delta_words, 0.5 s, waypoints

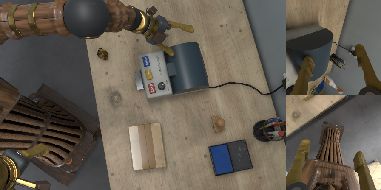R -264 652 -45, 0 100 0, -56 0 -83, 100. L 133 888 373, 82 55 -13, 53 -67 51, 95. Camera 1948, 0 98 20, 100 0 0

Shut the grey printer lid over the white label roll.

R right 1 L left 23 up 52 away 3 tipaway 0 open 5
